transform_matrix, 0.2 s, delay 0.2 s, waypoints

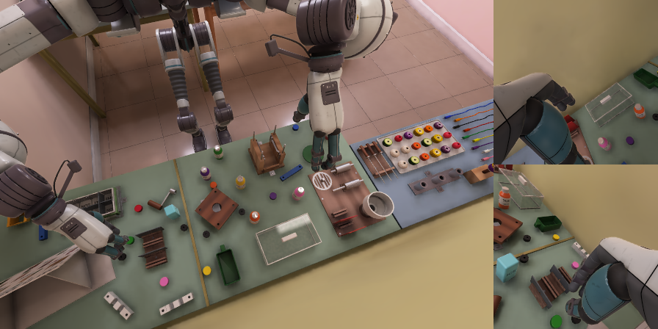R 781 -313 118, -1 2 -100, 86 51 1, 13, tips 22 41 154, 29 75 155, 6 75 154. L 724 238 300, 0 0 -100, -100 0 0, 119, tips 22 14 152, 30 -130 154, 6 -130 154. Base. Camera 957 14 767, -41 12 -91, 27 96 0
right matrix: -0.508 0.861 -0.008 0.781 0.861 0.508 0.024 -0.313 0.025 0.006 -1.000 0.118; gripper: 0.013; thumb: 0.022 0.041 0.154; index: 0.029 0.075 0.155; middle: 0.006 0.075 0.154
left matrix: 0.000 -1.000 0.000 0.724 -1.000 0.000 0.001 0.238 -0.001 0.000 -1.000 0.300; gripper: 0.119; thumb: 0.022 0.014 0.152; index: 0.030 -0.130 0.154; middle: 0.006 -0.130 0.154
base: 0.000 0.000 0.000

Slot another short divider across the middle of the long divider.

right matrix: -0.355 0.935 -0.004 0.801 0.935 0.355 0.009 -0.299 0.010 -0.001 -1.000 0.112; thumb: 0.022 0.042 0.154
left matrix: 0.000 -1.000 0.000 0.724 -1.000 0.000 0.000 0.238 0.000 0.000 -1.000 0.300
base: 0.001 0.000 0.000
